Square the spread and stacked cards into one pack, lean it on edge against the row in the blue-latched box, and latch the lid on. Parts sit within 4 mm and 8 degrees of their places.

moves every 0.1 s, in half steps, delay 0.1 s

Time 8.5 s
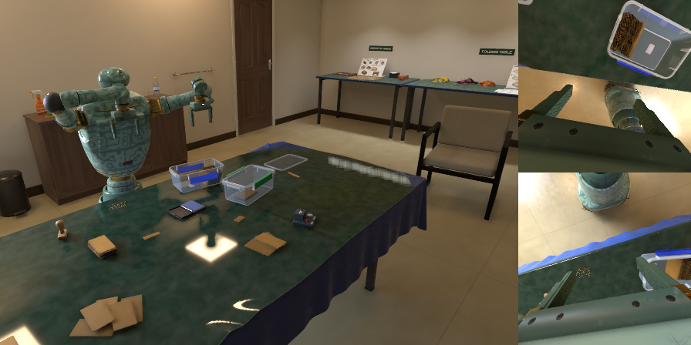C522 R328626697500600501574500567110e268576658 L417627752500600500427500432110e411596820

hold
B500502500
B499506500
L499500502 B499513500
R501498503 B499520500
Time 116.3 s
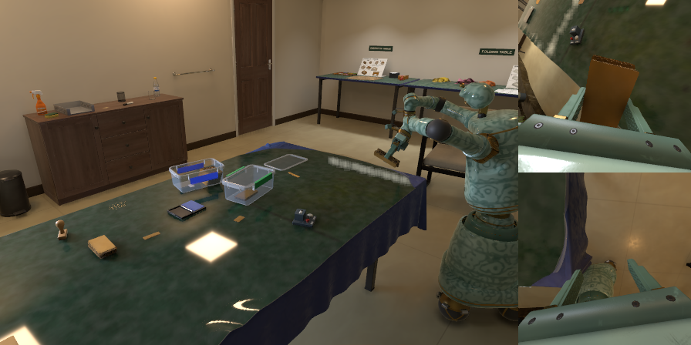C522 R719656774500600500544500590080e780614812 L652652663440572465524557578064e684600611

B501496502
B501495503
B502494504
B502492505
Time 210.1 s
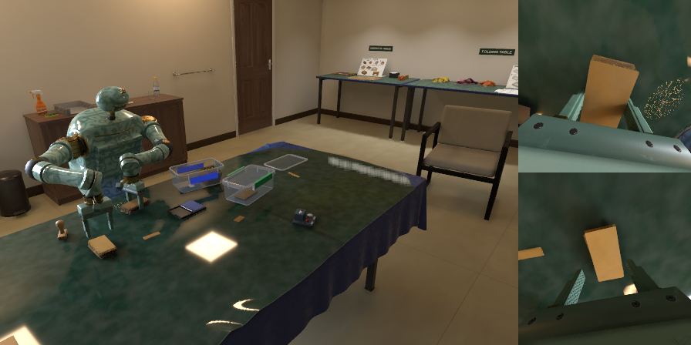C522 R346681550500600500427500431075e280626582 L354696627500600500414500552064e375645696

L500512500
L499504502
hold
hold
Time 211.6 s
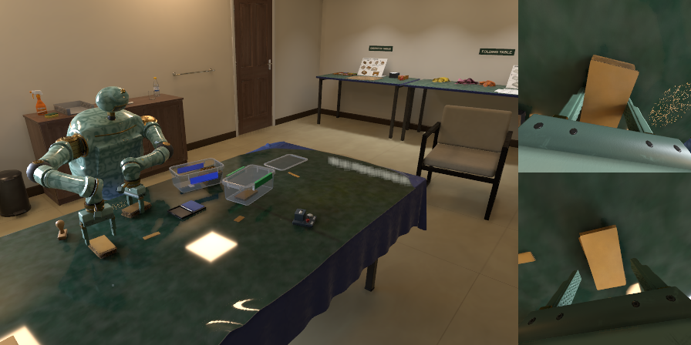C522 R345690550500600500427500432090e281630582 L354699627500600500414500552064e374648697

R499544502
R499528502
R498514499
hold
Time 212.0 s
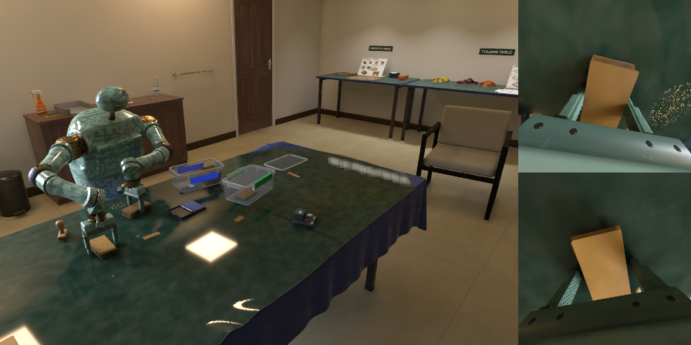C522 R346699550500600500427500432090e281635582 L354699627500600500414500552064e374648697

hold
hold
R497498501
hold
R500496500
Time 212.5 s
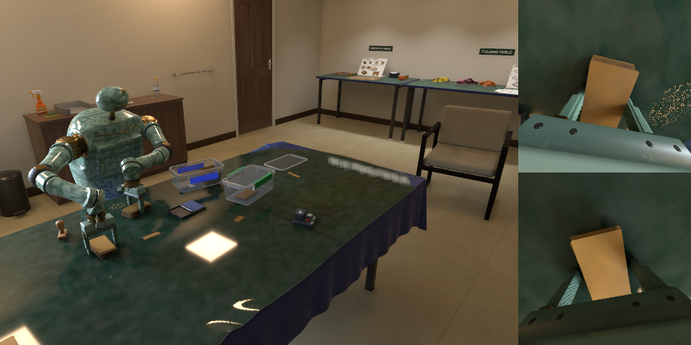C522 R346699550501600500427501432090e281635582 L354699627500600500414500552064e374648697

hold
hold
hold
R497498501500500500467
hold
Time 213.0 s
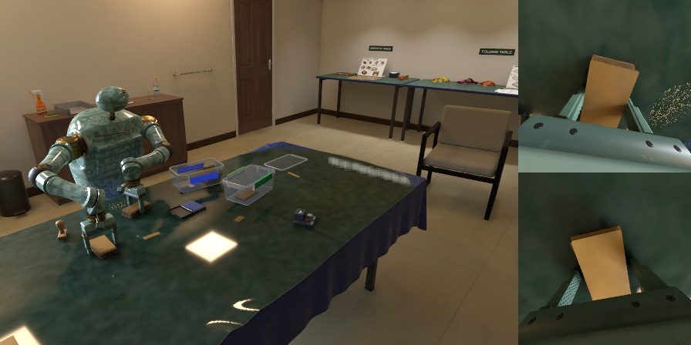C522 R346698550500600500427500432090e281635582 L354699627500600500414500552064e374648697

hold
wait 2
R500500500500500500492
hold
R499500502
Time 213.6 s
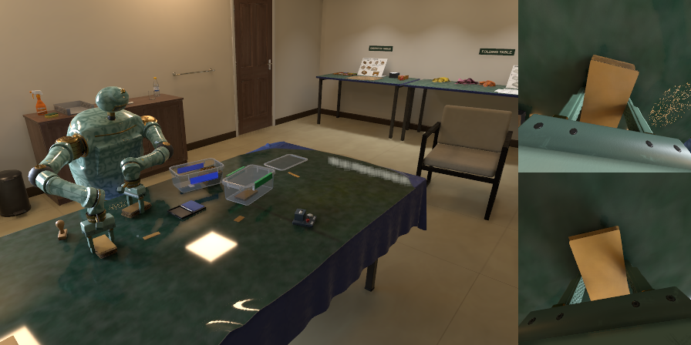C522 R346698549500600500427500432064e281635582 L354699627500600500414500552064e374648697

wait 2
R499474502 L499498502500500500518
R503454505500496500500 L500496500
R511454525500476500500
R522474548499452502500 L497492501
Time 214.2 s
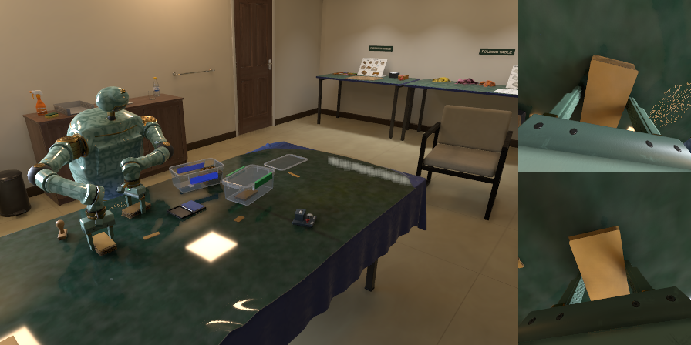C522 R346694550500600500428500431064e281632582 L355699627500600500414500552081e374648697

R529482556499440502500 L499466502
R529482558500438500500 L504436508
R526482560502438501500 L518438534
R528482560502438501500 L534456560e564486543
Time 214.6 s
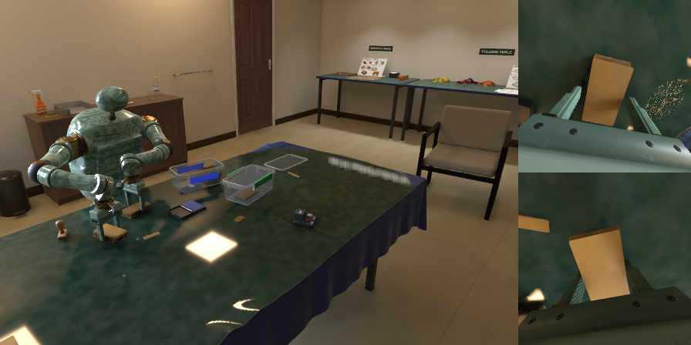C522 R351689561500600499460499408064e282630582 L355692628500600500414500552082e376644697

R530482561502438501500 L546468575
R530482561500436500500 L548470577
R527484558500438500500 L547470579
R529484558502438501500 L547470579
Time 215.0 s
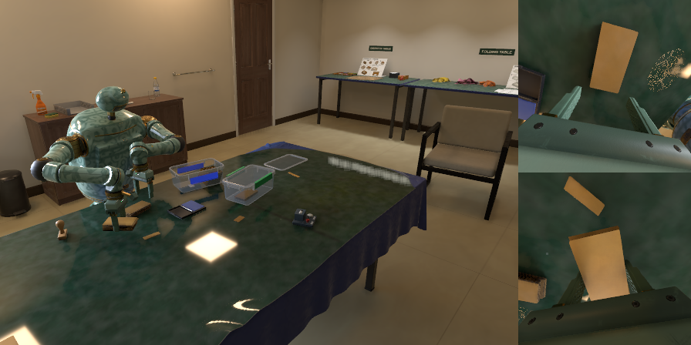C522 R357686573500600499505499400064e285627583 L363684641500600499414500551082e390640708

R529482558502438501500 L547472579
R529482558500438500500 L543472574503500499500e544482563
R527482558500438500500 L526482547
R528484560502438501500
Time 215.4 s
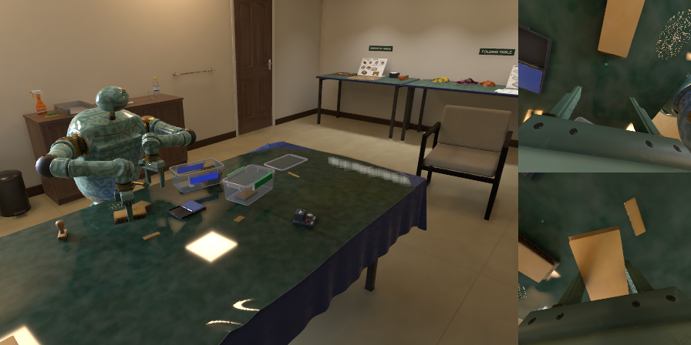C522 R363683585500600499549499413064e291624584 L373678657500600499414501551082e402636722

R529484558502440501500
R526484555500442500500
R516488535500462500500 L499498502
R504494514
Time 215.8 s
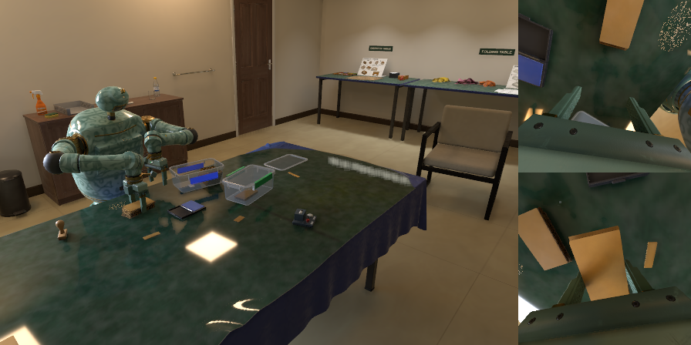C522 R369679597500600499582500443064e297621587 L374677659500600500414500552082e403636724

hold
hold
hold
R500498500
hold
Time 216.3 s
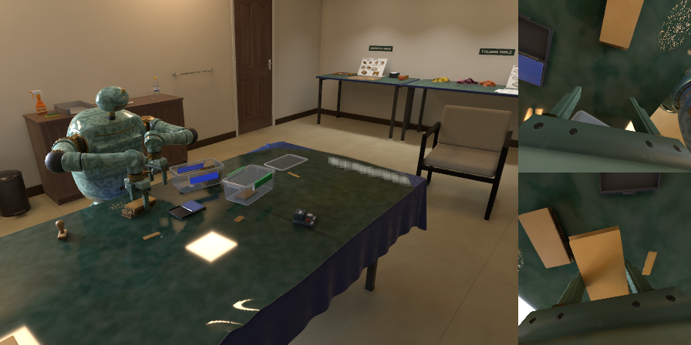C522 R370679599500600500585500448064e298621587 L374677659500600500414500552082e403635724

hold
hold
R494502513500534500500
R486504523500568500500
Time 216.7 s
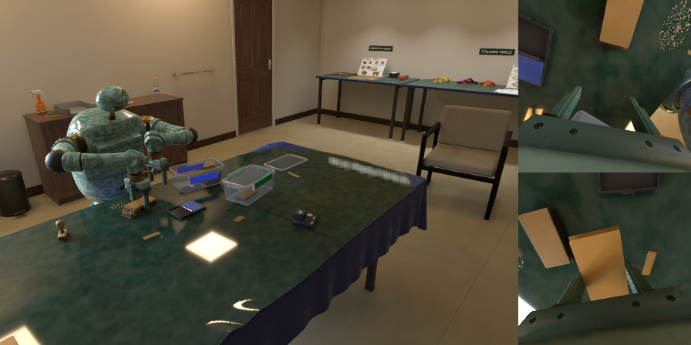C522 R370679599500600500584500445064e298621587 L374677659500600500414500552082e403635724

R483506526498582499500
R483506526499582497500
R484506528501584498500
R484506528501584498500
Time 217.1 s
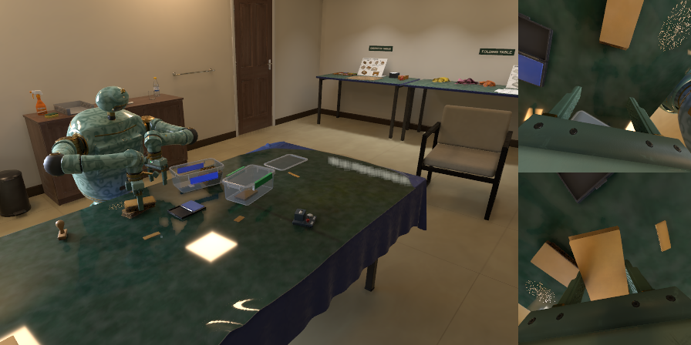C522 R366680604500600499539499408064e297623586 L374677659500600500414500552082e403635724

R484506528500584500500
R485506526500584500500
R485506526500584500500
R484506528501584498500
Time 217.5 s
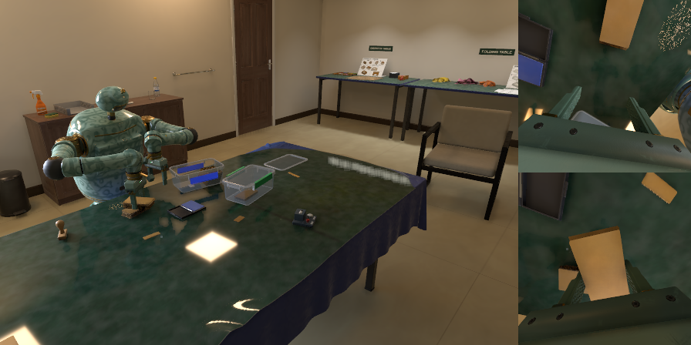C522 R363682610499600500478499402064e296627586 L374677659500600500414500552082e403635724

R484506528501584498500
R484506528500582500500
R485506526500582500500
R485506526500584500500
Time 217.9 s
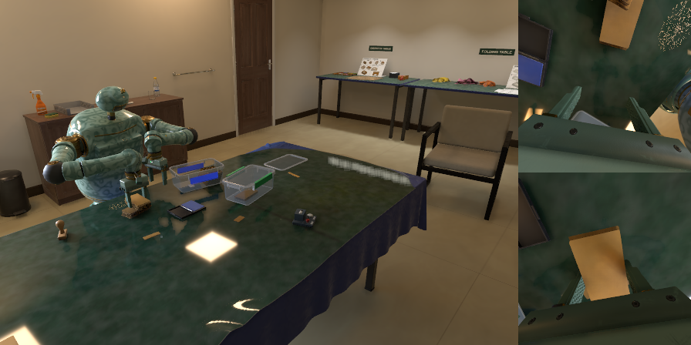C522 R360684616500600500426499432064e295632585 L374677659500600500414500552082e403635724

R485506526500584500500
R484506528500584500500
R484506528501584498500
R484506528501584498500
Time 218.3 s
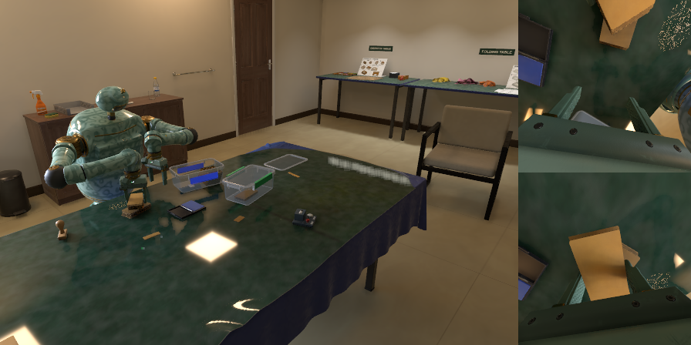C522 R357685621499600500401499487064e295637586 L374677659500600500414500552082e403635724

R485506526500584500500
R485510526500580500500
R487522519500558500500
R492532510500534500500
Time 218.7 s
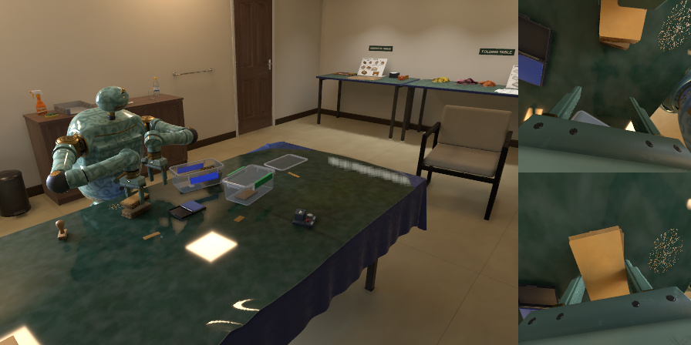C522 R354687627500600500410500544064e295643586 L374677659500600500414500552082e403635724

R497532503
R499522502
R499510502
hold
